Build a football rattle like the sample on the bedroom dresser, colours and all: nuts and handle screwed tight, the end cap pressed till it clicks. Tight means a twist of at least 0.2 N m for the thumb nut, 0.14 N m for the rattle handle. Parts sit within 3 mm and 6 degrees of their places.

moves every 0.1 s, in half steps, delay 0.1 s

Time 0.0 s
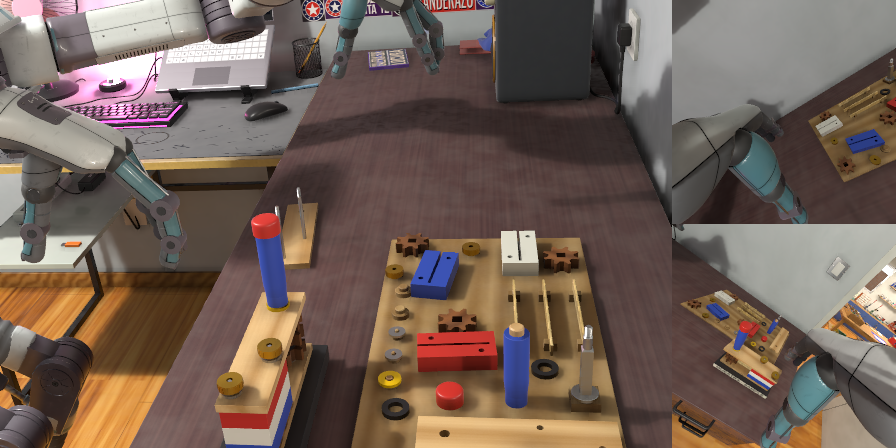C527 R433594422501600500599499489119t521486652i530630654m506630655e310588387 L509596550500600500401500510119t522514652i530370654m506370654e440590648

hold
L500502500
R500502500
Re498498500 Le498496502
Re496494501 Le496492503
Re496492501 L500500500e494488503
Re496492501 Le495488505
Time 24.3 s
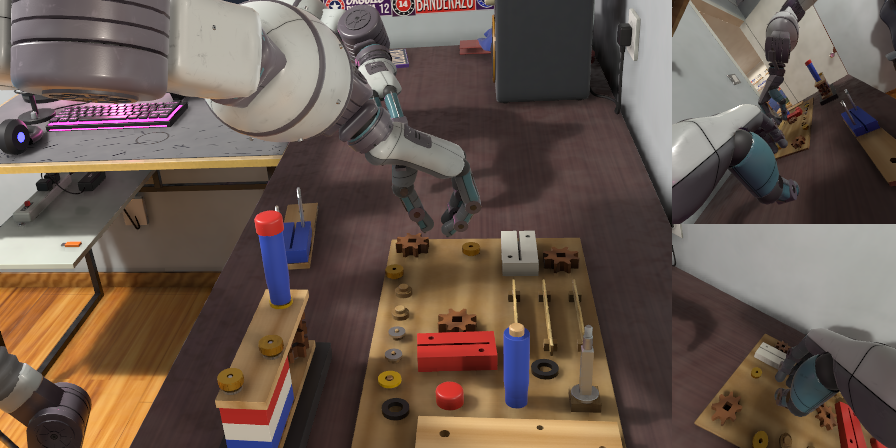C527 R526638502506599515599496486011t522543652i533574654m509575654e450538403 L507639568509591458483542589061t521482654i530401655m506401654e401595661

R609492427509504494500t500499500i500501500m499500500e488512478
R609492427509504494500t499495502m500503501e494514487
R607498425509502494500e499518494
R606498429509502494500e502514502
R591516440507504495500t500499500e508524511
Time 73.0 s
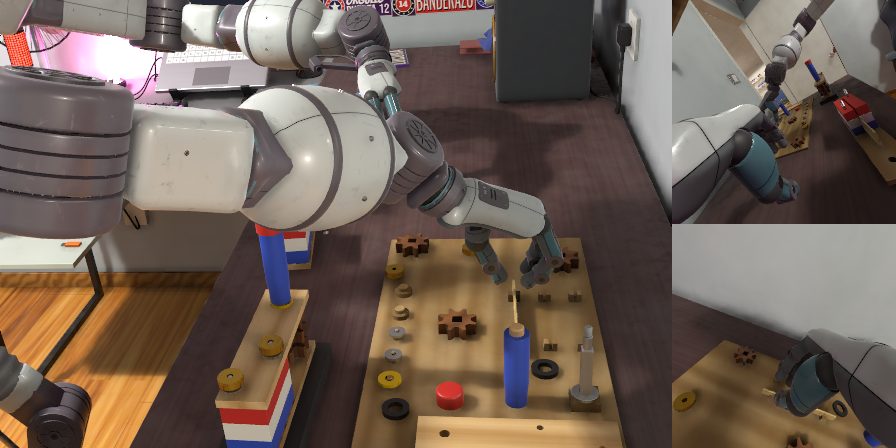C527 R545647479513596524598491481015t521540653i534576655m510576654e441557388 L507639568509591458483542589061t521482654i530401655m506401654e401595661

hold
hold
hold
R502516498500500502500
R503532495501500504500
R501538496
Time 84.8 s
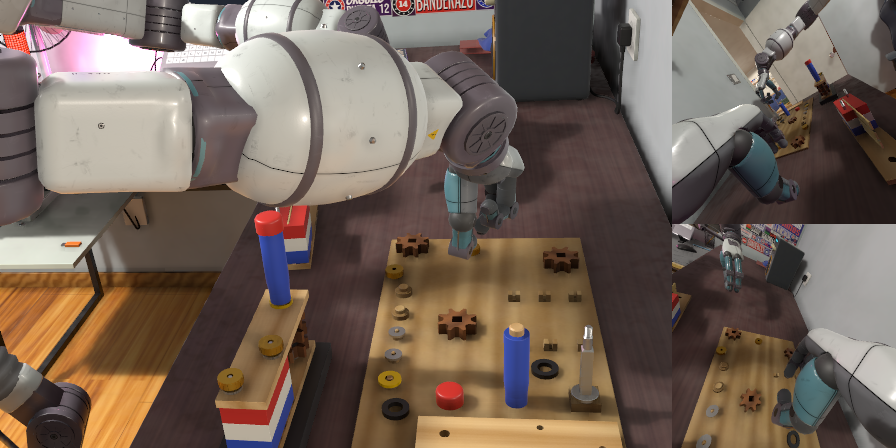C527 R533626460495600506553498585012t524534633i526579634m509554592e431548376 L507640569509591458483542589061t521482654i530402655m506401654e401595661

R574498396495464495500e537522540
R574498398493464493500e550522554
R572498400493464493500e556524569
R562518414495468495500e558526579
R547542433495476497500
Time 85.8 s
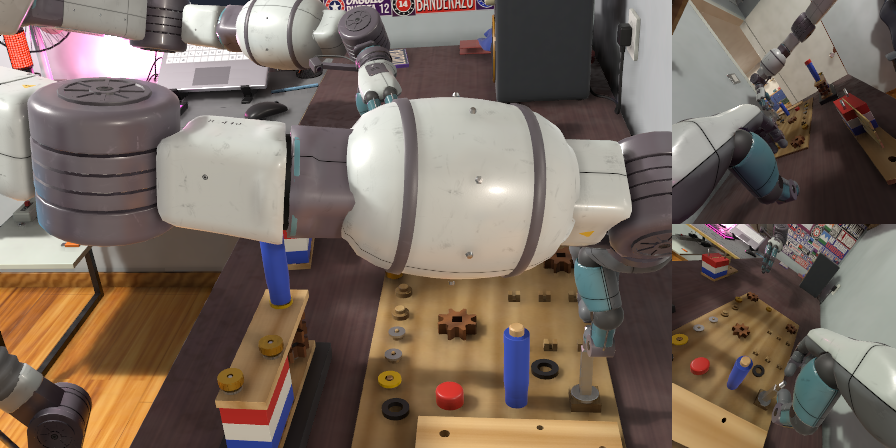C527 R556636428500600501516499599013t524535633i526582635m509554592e448564399 L507640568509591458483542589061t521482654i530402655m506401654e401595661

hold
hold
hold
hold
R500514500
R498530500498502500500
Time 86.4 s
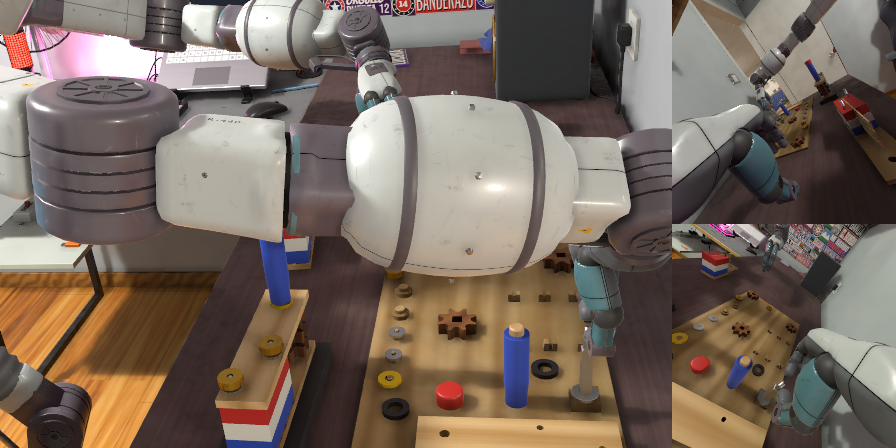C527 R556636428500600500516500599013t524535633i526582635m509554592e448564399 L507640568509591458483542589061t521482654i530401655m506401654e401595661

R498542500
R500538500
R500528500
R500520502
R500510500
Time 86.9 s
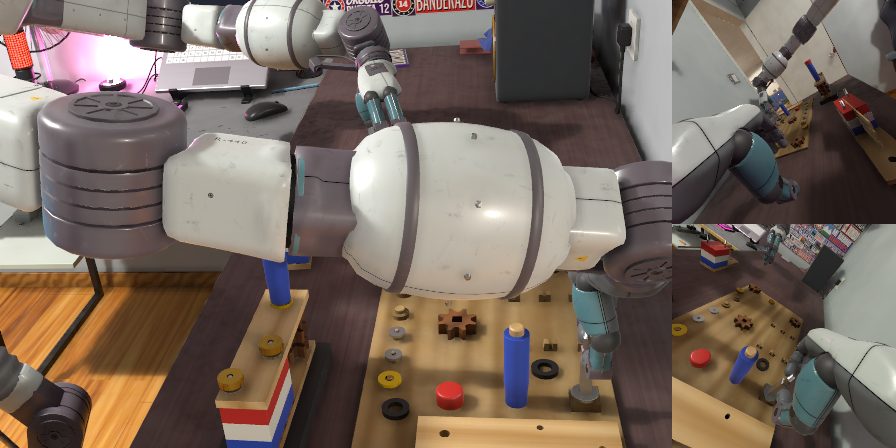C527 R556644428500600499517501599013t524535633i526582635m509554592e448568401 L507640568509591458483542589061t521482654i530401655m506401654e401595661

R500504500
hold
hold
Rt500504500i501496500
Rt500505500i501495500
Ri501495500
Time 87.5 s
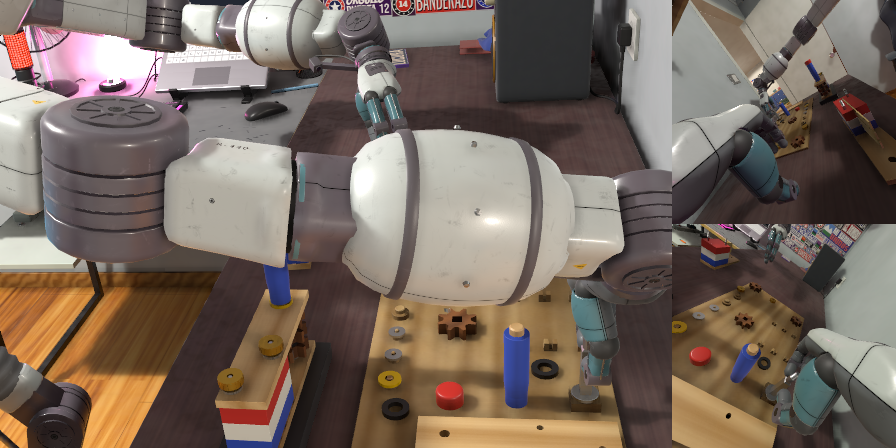C527 R556646428500600499517501599012t524535633i526581636m509554592e448569401 L507639568509591458483542589061t521482654i530401655m506401654e401595661

Ri501495500
Ri500495500
Rt499501500i500495500
Rt499503500i500495500
Rt500504500i501495500
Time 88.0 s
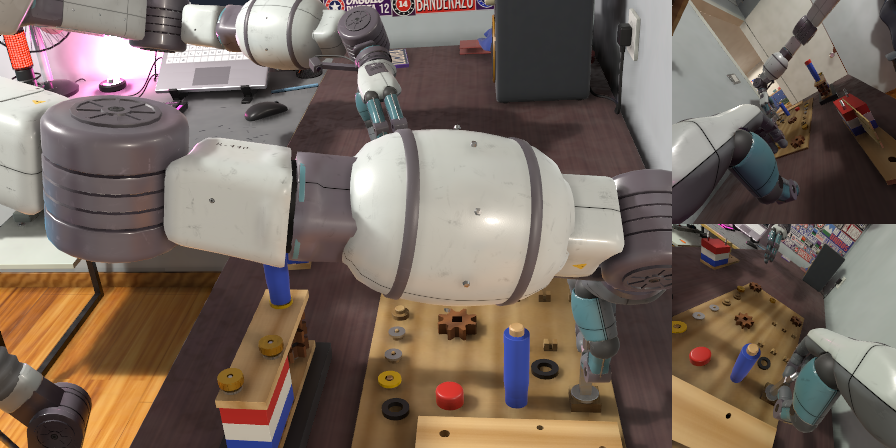C527 R556646428500600499517501599003t524540633i527573636m509554592e448569401 L507639568509591458483542589061t521482654i530401655m506401654e401595661

Rt500505500i500499500
R500498500t501501499i501498499
R500484500t501503498i501496497m500500497e499486496
R499468504t501505497i501493496m500499496e496476487
R487446520500506500500t501506497e478462457
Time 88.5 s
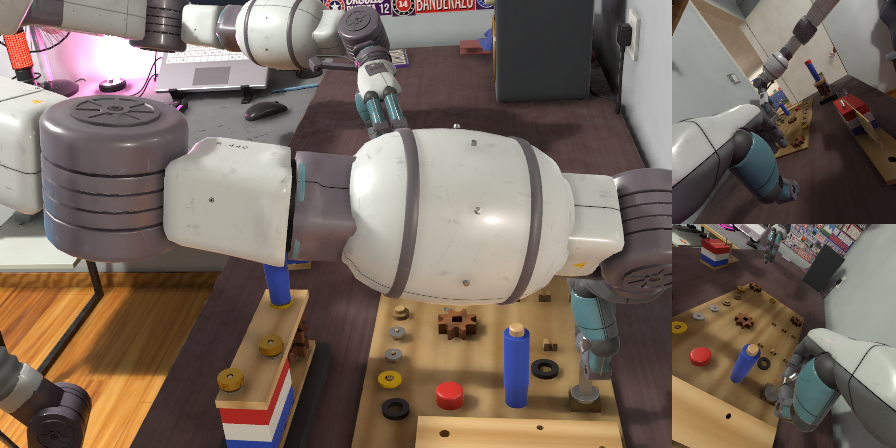C527 R556645428500600499517501599000t524542634i527571636m509554592e448568401 L507640568509591458483542589061t521482654i530402655m506401654e401595661

R471442544500514500500t501507497i501493497m500500496e462458431
R455450571502522500500m500500496e448456420
R440476591502528500500m500500496e444464424
R431494607502532500500m500500496e450466435
R428494616502534500500e457462449
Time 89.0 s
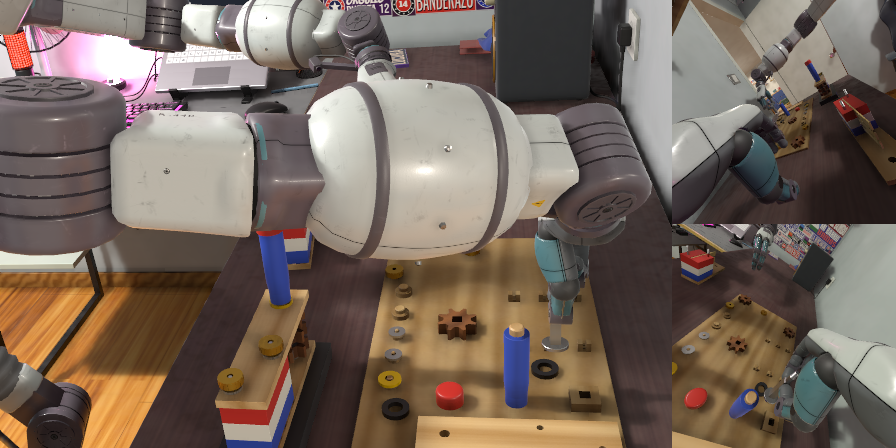C527 R548634440500600499530501595000t524542633i527570636m509553585e439558386 L507639568509590458483543589061t521482654i530401655m506401654e401595661

R425494620502534500500i501493496m500500496e472456466
R425492620502536500500e485448482
R428492614502534500500e498442498
R433492607504532499500m500502498e503438508
R436494602502530500500e514446520
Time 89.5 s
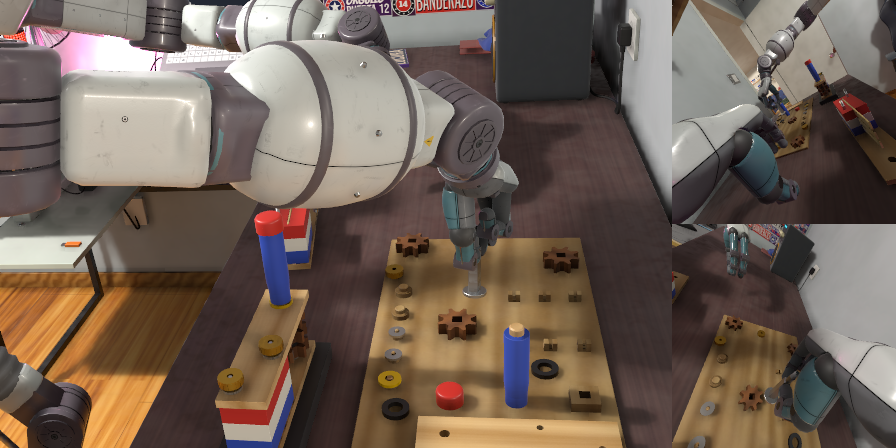C527 R530633468500600498557501582000t524542633i527570636m509553580e434546379 L507639568509590458483543589061t521482654i530401655m506401654e401595661

R436498600502528502500e513482516
R438494600502530502500e515522514
R434496602502532502500e522534523
R432494611500534500500
R429492618500534498500
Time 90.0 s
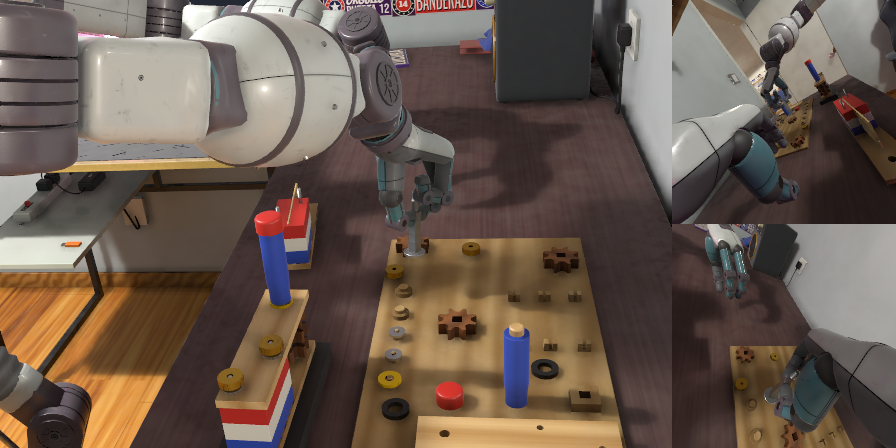C527 R514632493499600500577501564000t524542633i527570636m509555579e437543384 L507640568508591458483542589061t521482654i530402655m506401654e401596661

R427494620500536500500e553518570
R427494618500536500500e557514582
R429494618500536500500e562512599
R428496616500536500500e562514613
R428496616498534500500e562514627
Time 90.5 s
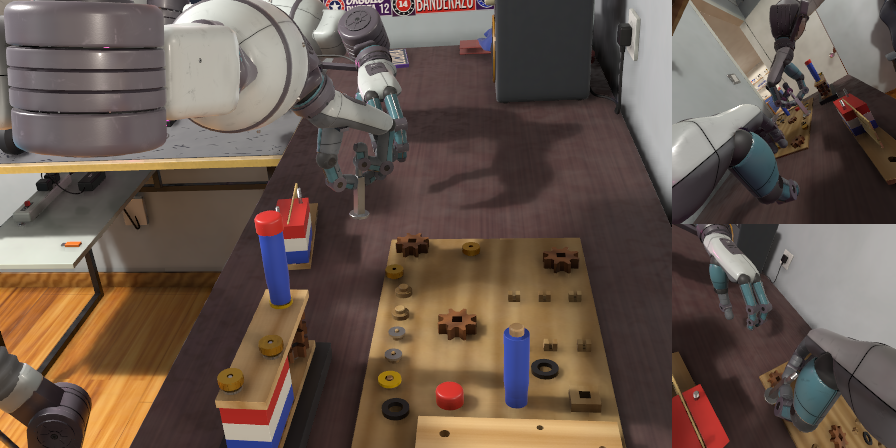C527 R496630522499600501593500538000t524542633i527570636m509555579e450547401 L507639568509591458483542589061t521482654i530401655m506401654e401595661

R429494618498534500500e558514638
R429496618498534500500e552514647
R430504613498534500500e542518651
R434518602498532500500e530530651
R449546580498526500500e519544621
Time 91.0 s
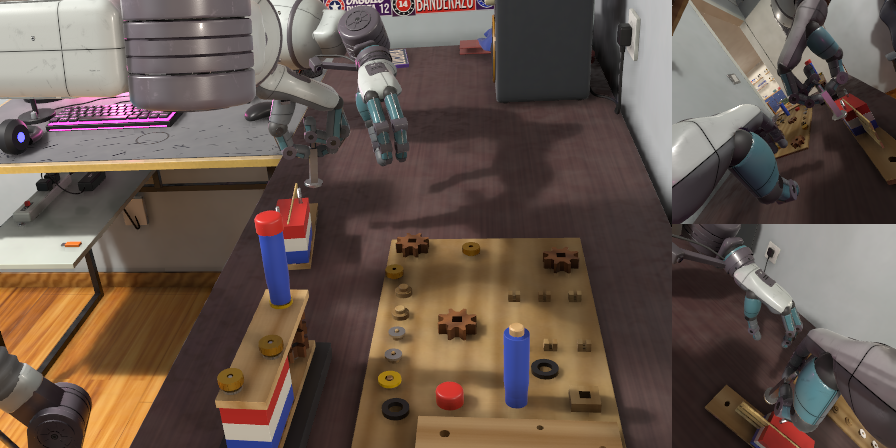C527 R478630551500600502600500509000t524542633i527570636m509555579e463551435 L507639568509591458483542589061t521482654i530401655m506401654e401595661

R465566555498516500500e507552588
R482572527498508500500e502548546
R491562510e498538523
R497544496e499522504
Rt500506498
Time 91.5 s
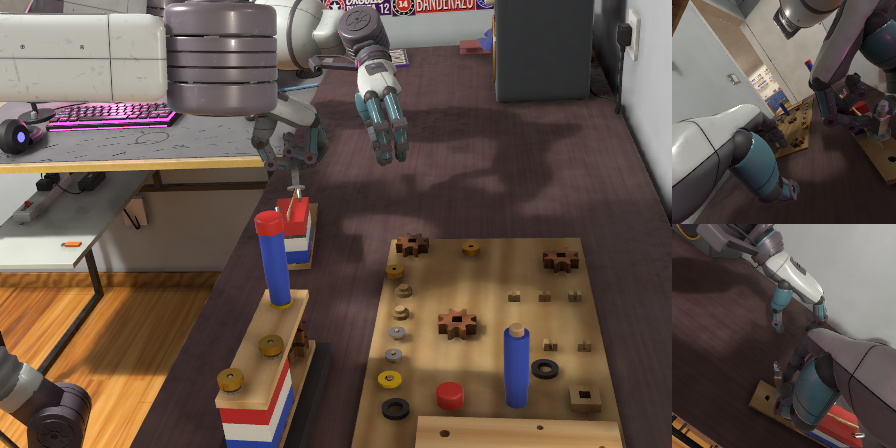C527 R470641564500600501600500495000t525543632i527569635m509555579e464562455 L507639569509591458483543589061t521482654i530401655m506401654e401595661

Ri500497500
R500500500t499498502i499502503m499499514
Rt499501502i499501503
Rt500503502i500501502
hold
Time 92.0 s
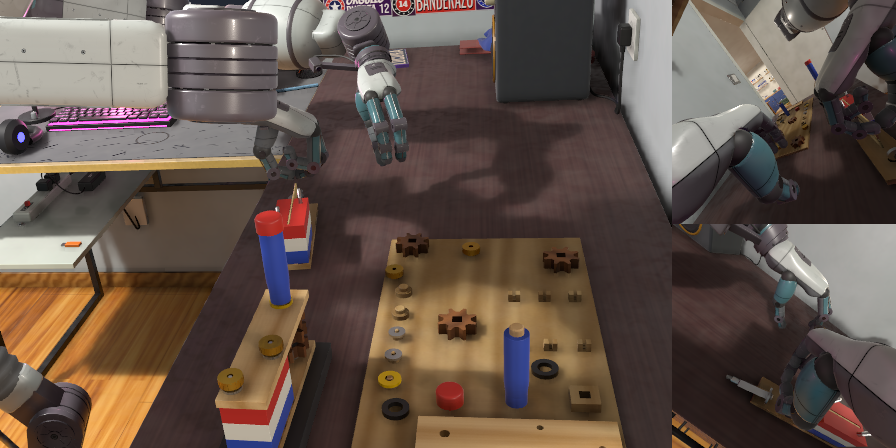C527 R470645564500600501600500495000t524546633i528565635m508554589e464563455 L507639568509591458483542589061t521482654i530401655m506401654e401595661

R500494500t500499500i499504500m500500501
R502470498500496500500t500495499i499507499
R506440489498488500500t500491499i499510499
R517414469492464503500t500489500i499511499e499420435
R526406449487440506500t500490501i499510500e490402406
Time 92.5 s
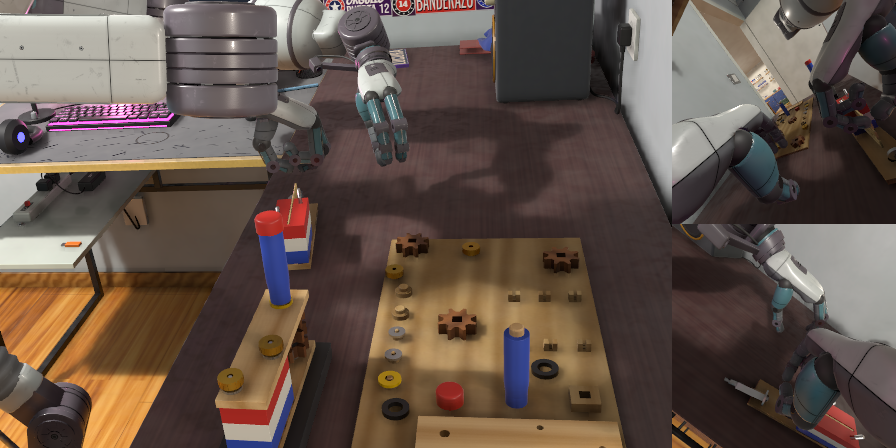C527 R471640563500600500600500499000t524544633i527572635m508554593e465560452 L507640569509590458483543589061t521482654i530402655m506401654e401595661

R535412431483420507500t500494500e478402384
R536430425481412507500t500497500e469420379
R536446423480410503500e465430388
R532450428482414501500
R531454432484416499500
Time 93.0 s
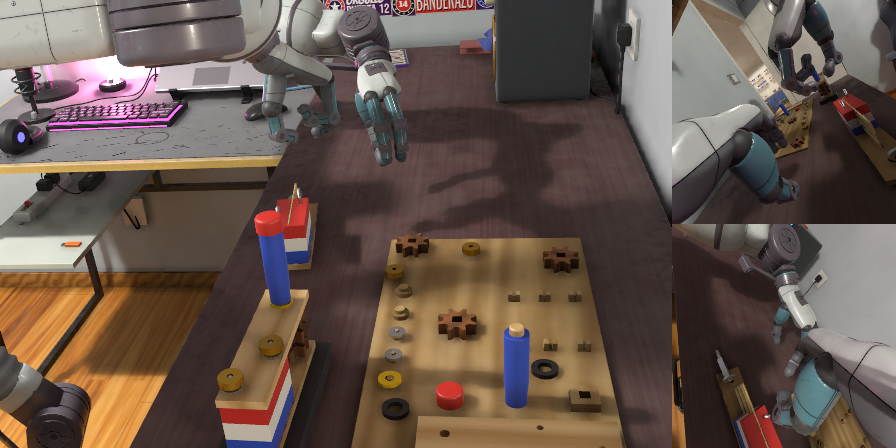C527 R478620547501599484581508559013t524535633i526582635m508554593e460538427 L507639568509591458483543589061t521482654i530401655m506401654e401595661

R529454434485420496500
R527458434485424494500e463448437
R525460435486426492500e464450443
R528460436488426490500e464468441
R525462435490428490500e465494437
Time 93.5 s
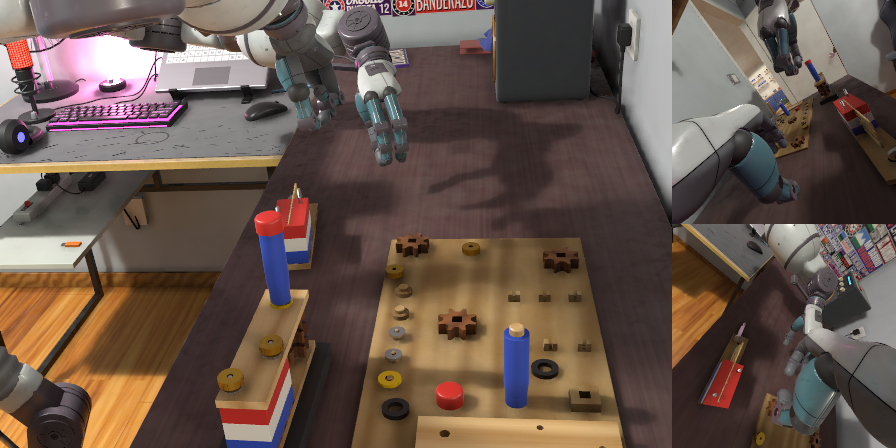C527 R486609530521595477527517595013t524535633i526582635m508554593e451525409 L507639568509591458483543589061t521482654i530401655m506401654e401595661

R527460434492428489500e467508439
R525464433492428489500e470530440
R527464432494426487500e473568440
R527460431495424485500e476598443
R530460426497420484500e477618449
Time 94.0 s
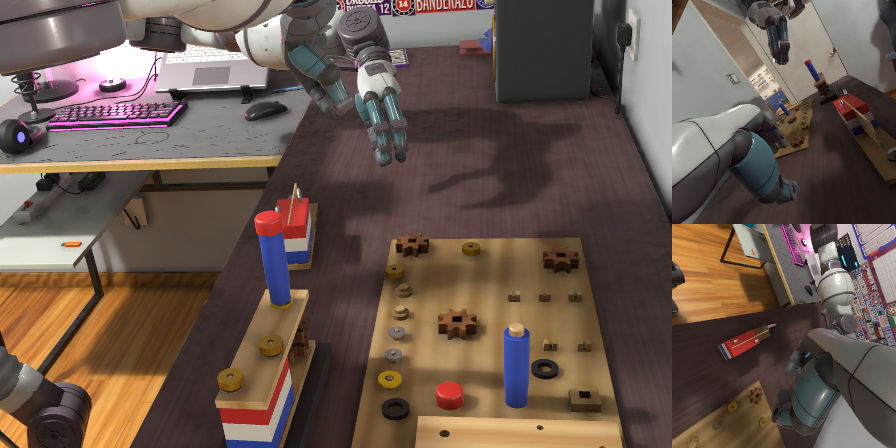C527 R493599515543590491468525592013t524535633i526582635m508554593e443530393 L507640568509591458483542589061t521482654i530401655m506401654e401595661

R533466421499418484500e477610459
R535486421501418484500e476580468
R533508430501426484500e480548477
R519534456500454490500e488532488
R507544483499480496500e495524497
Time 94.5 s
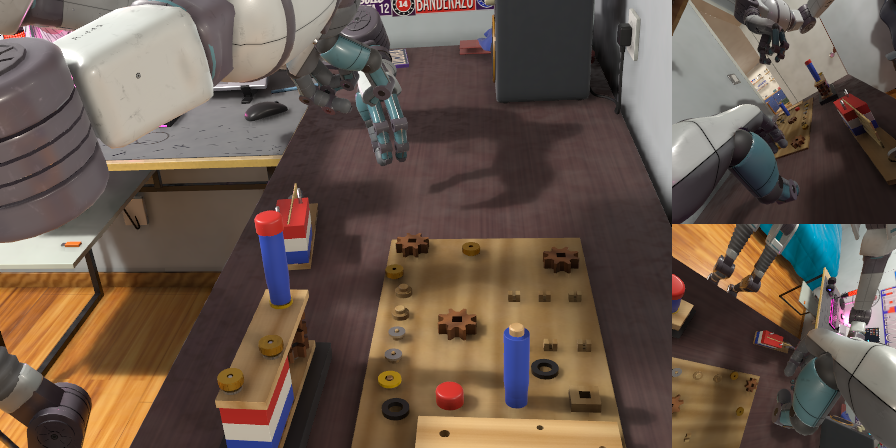C527 R501592497551582526421533552013t524535633i526582635m508554593e436553382 L507639568509591458483542589061t521482654i530401655m506401654e401595661

R500534500498496500500e500512500
hold
R500502500
hold
hold
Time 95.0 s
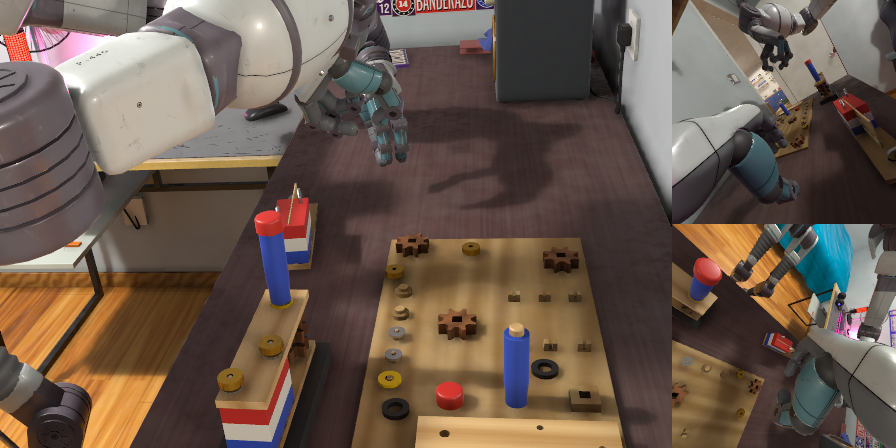C527 R502598496550581530417534545013t524535633i526582635m508554593e436556382 L507640568509591458483543589061t521482654i530401655m506401654e401595661

hold
hold
hold
Lt500504501i499495501m500507497
Lt500514501i496484501m500526484
Lt500523500i494479500m502540462
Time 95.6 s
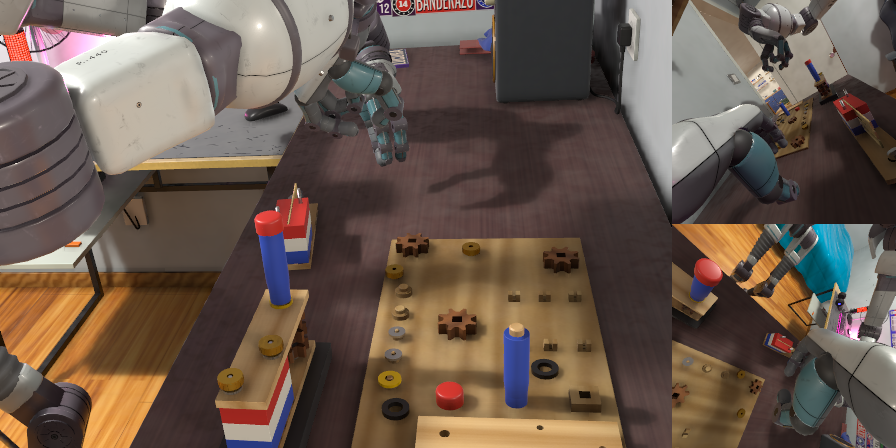C527 R502598495550581530418534545013t524535633i526582635m508554593e436556382 L507639568509591458483542589062t521484654i529399656m506405653e401595661

Lt500526498i493480498m502533451
Lt500519497i495483497m502519461
Lm501506479
Lm501503491
Lm501501493
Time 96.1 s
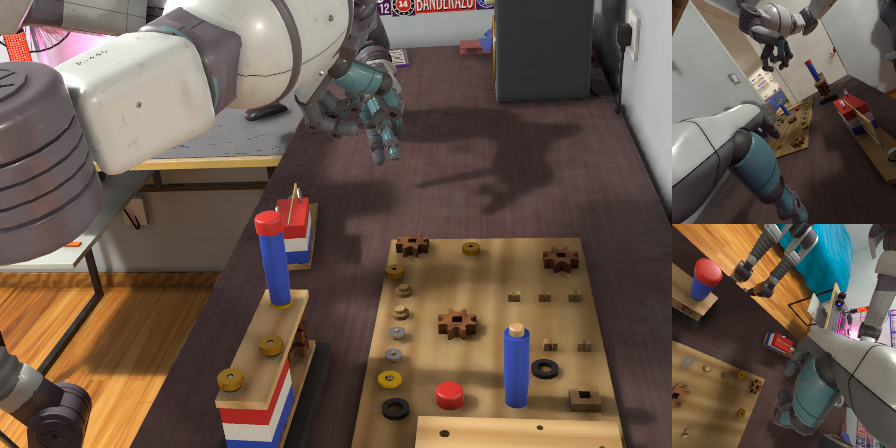C527 R502598495550581530418534545013t524535633i526582635m508554593e436556382 L507639568509591458483543589084t521513652i522371653m508446599e401595661

Lm500500495
hold
hold
hold
L500490500500502500500t500493502i500508502
L496480501502504500500t500490502i500512502
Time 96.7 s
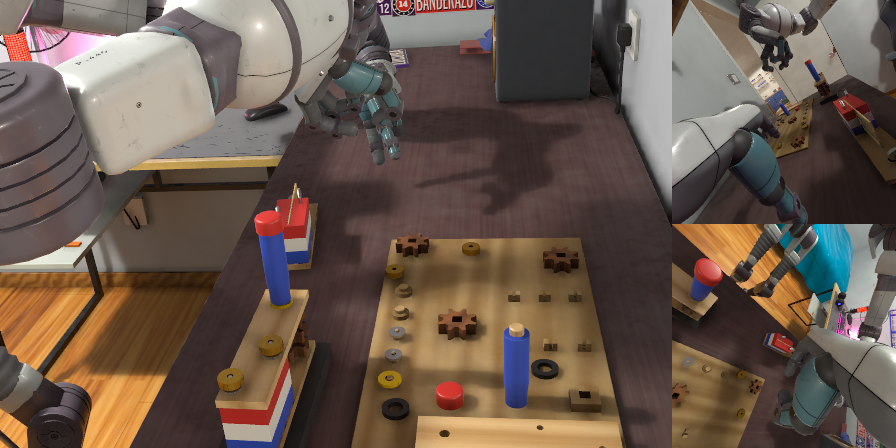C527 R502598495550581530418534545013t524535633i526582635m508554593e436556382 L507639568509591458483542589085t521513652i522371653m508446593e401595661

L488470500504516499500t500487501i500514501
L480470499506528501500t500488500i500512500
L473478498509540503500t500490500i500511500
L469490499513548502500t500491500i500511500e546486474
L463500498512552500500t500490500i500511500e548488472
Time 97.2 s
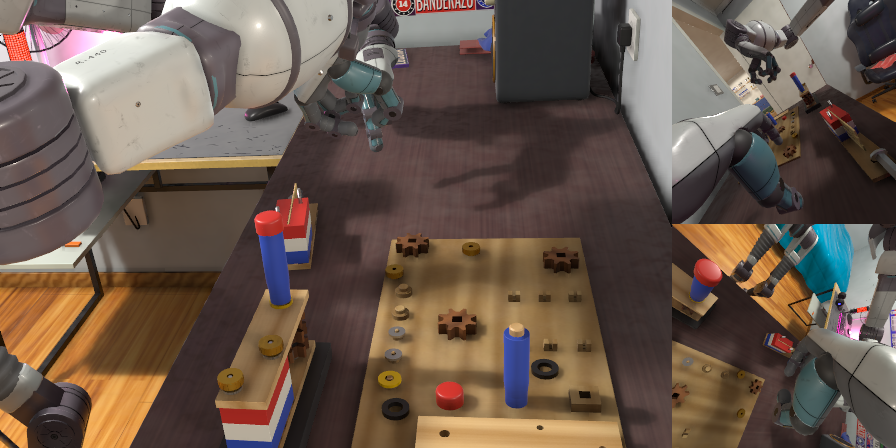C527 R502598495550581530418534545013t524535633i526582635m508554593e436556382 L502633569500592462502538592058t521496653i522391654m508446593e405593659

L464502500512552500500t500489500i500511500e546488470
L461504498512552500500t500490500i500511500e543492468
L463502498514552498500t500490500i500511500e541490469
L463504496513552496500t500491500i501511500e540490471
R500500500 L463504498513552496500t500491500i501511501
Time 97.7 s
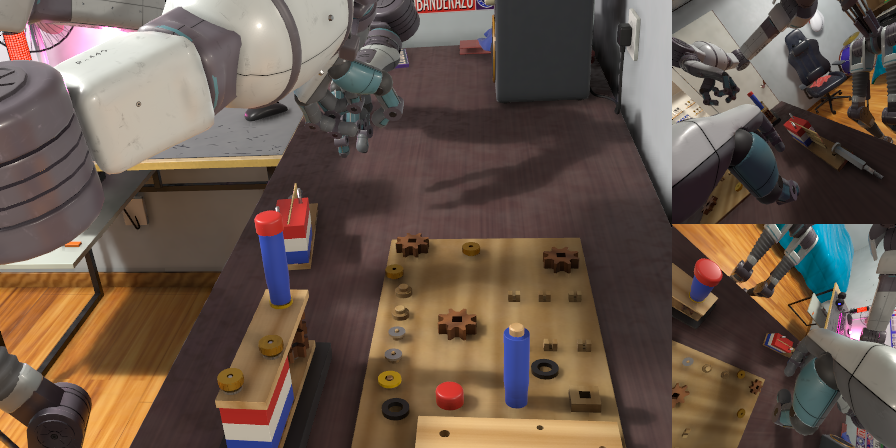C527 R502598495550581530418534545013t524535633i526582635m508554593e436555382 L492634569489596474542528586034t521481653i522408654m508446593e415591653

L461504498511552496500t500490500i501509501
L459502499511552494500t500490500i500504500
L459502499511552492500t501498499i501505499
L459504499511552492500t501489497i502514496m500500497e522486484
L461504498509552492500t500499500i500501500m500499500e523468492
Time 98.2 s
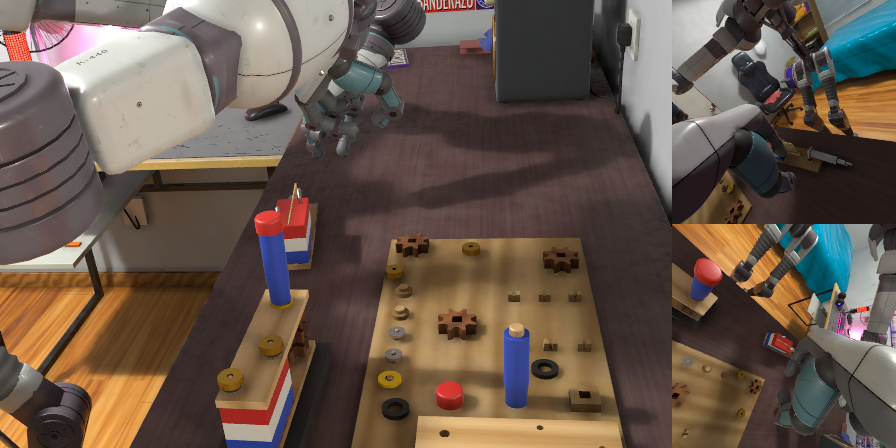C527 R502598495550581530418534545013t524535633i526582635m508554593e436556382 L483635570487598488577518561018t522470653i523419655m508446593e422589648

L459504499509552492500t499498501e524448498
L459504499507552491500t500503501i499494501m500500502e521440503
L459502499506550489500t501491498i501508498m500500498e517436505
L458506501504550489500t500498500i500499500m500501500e515436506
L460512503504550489500e515440504
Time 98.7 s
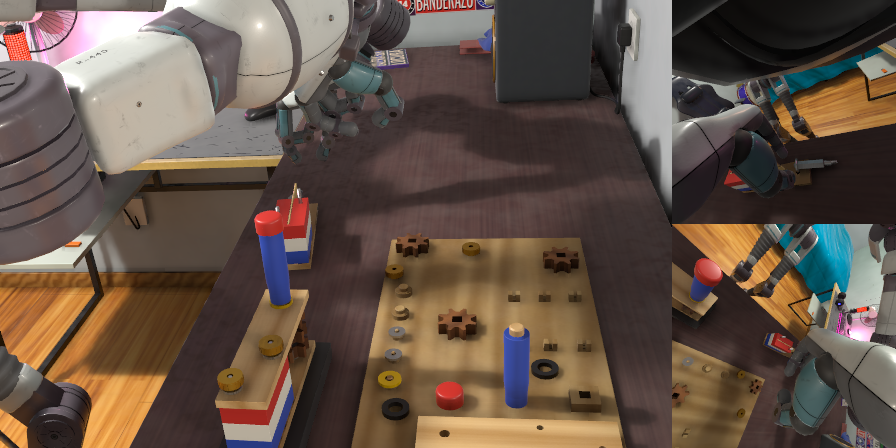C527 R502598495550581530417534545013t524535633i526582635m508554593e436555382 L473636570493600499597507523009t522464652i524424653m508445592e426577648

L466522502503542491500e512452500
L474534500501532494500e506480499
L484538501500518498500e502502498
L494536501500508500500
L500528502
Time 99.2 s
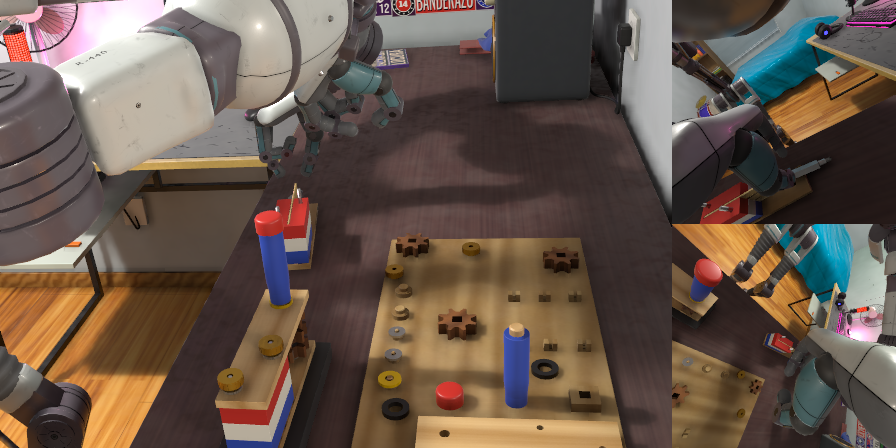C527 R502598495550581530418534545013t524535633i526582635m508554593e436556382 L466644570499600501600501495013t521465653i523419655m508446593e428569648

L500522500
L500512500
hold
L500500500
hold
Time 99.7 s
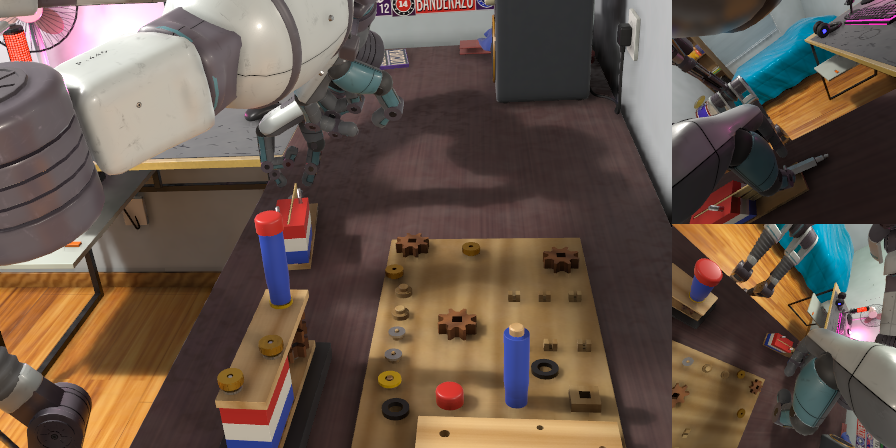C527 R502598495550581530418534545013t524535633i526582635m508554593e436556382 L466647570499600501600502495013t521465653i523419655m508446593e429571647

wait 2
L500514500497498494500
L498528502493496493500
L498536502493496493500
L500534502
L500528498
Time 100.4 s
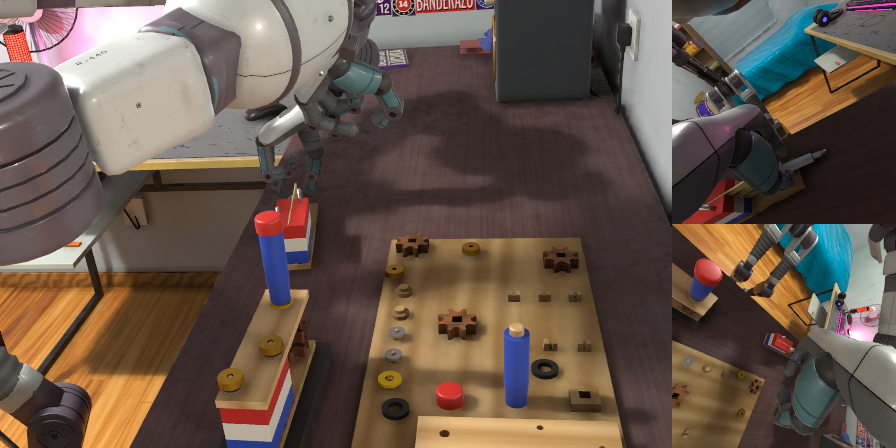C527 R502598496550581530418534545013t524535633i526582635m508554593e436556382 L466652570502600498600497497013t521465653i523419655m508446593e426573649

L500520500
L500510500
hold
hold
hold
Lt500496500i500502500
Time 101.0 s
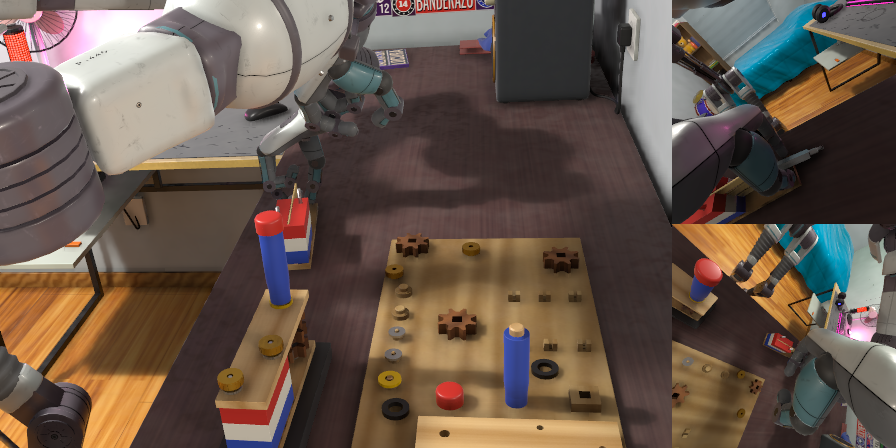C527 R502598496550581530418534545013t524535633i526582635m508554593e436556382 L466656570503600497600497497013t521465653i523419655m508446593e426575649

Lt500495500i500504500
Lt500495500
Lt500495500i500504500
Lt500496500i501504500
Lt500496500
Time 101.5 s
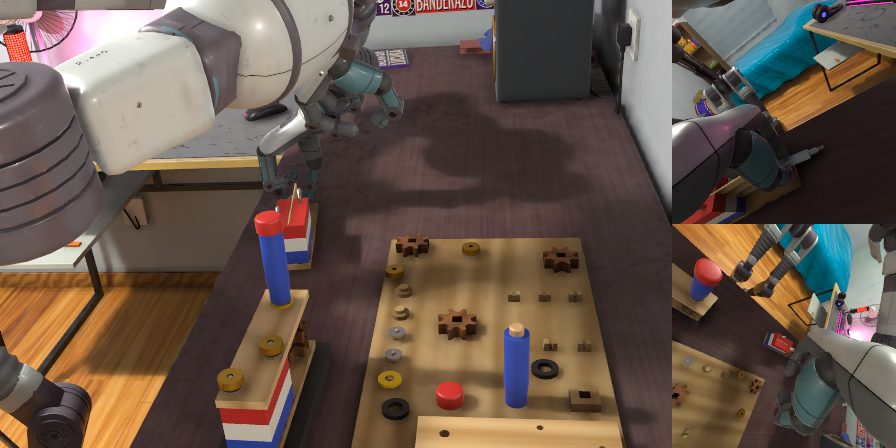C527 R502598495550581530418534545013t524535633i526582635m508554593e436556382 L466656570503600497600497497005t522459653i524423655m508446593e426575649

Lt500496500i501504500
Lt500498499i500502499
Lt501491497i501508497m500500497
Lt501485495i502514495m500501496
Lt501483494i502515495
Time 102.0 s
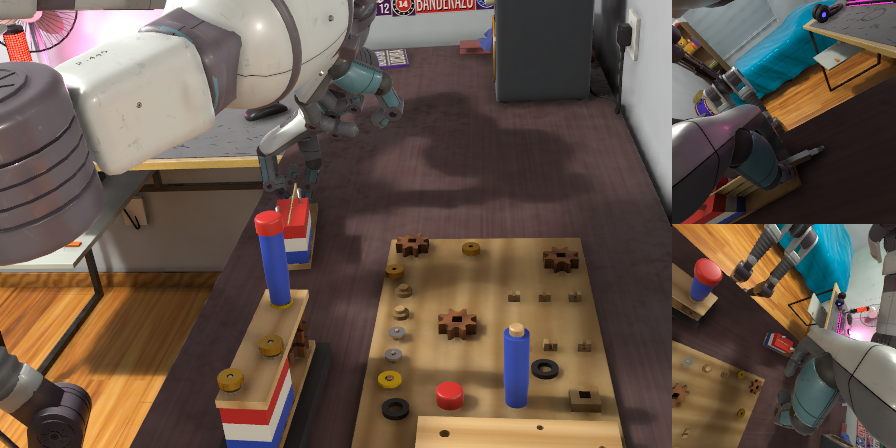C527 R502598495550581530418534545013t524535633i526582635m508554593e436556382 L466656570503600497600497497000t522456653i524427654m508446592e426575649

Lm500500496
Lm500500496
Lm500500496
Lm500500496
hold
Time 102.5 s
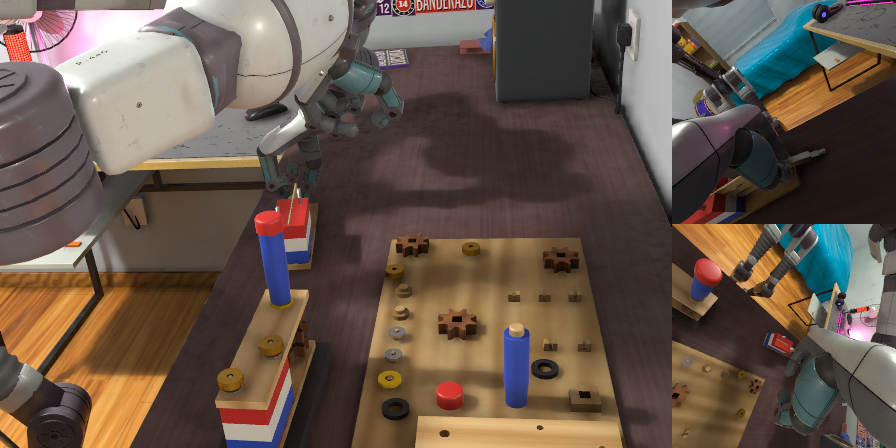C527 R502598495550581530418534545013t524535633i526582635m508554593e436556382 L466656570503600497600497497000t521455652i524428654m509447585e426575649

L500496500t503485495m500500496
L500492500
L500490500m500500497e504486499
L500488500e504486499
L500478500m500499498
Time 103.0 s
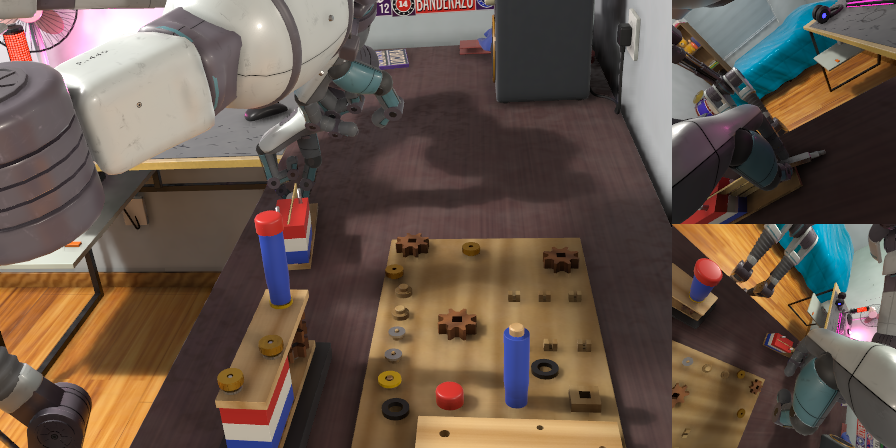C527 R502598495550581530418534545013t524535633i526582635m508554593e436556382 L466655570503600497600497497000t521455652i524428654m509446581e426575649

L502462498500498500500
L505438493502494502500
L509422484509486503500m500499499
L523424466517464507500e534470472
L537436445526444512500e550476449
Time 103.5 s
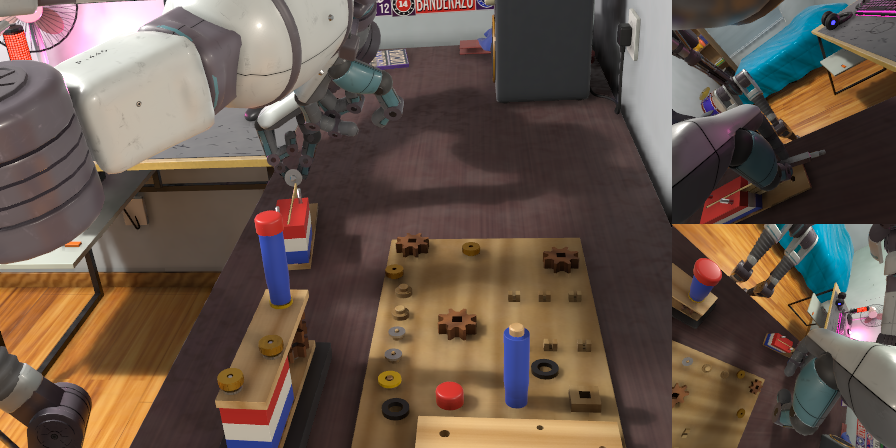C527 R502598496550581530418534545013t524535633i526582635m508554593e436556382 L467642569502600501600498504000t521455652i524428654m509445579e427570649

L549452431530428519500e560486433
L556462424531422525500e559494427
L558470425529420529500e553500428
L561470427524420532500e543502434
L561472429518420535500e531508446
